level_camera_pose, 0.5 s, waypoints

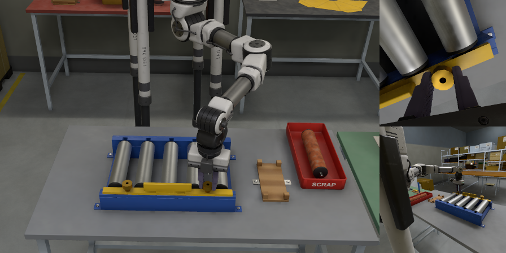R 64 892 1016, 0 100 0, 97 0 -22, 27. Base. Camera 989, 1 56 83, 100 -1 0
R516723504500600500597500478027 B500500500

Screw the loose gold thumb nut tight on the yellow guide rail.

R516723504500600499600500493039
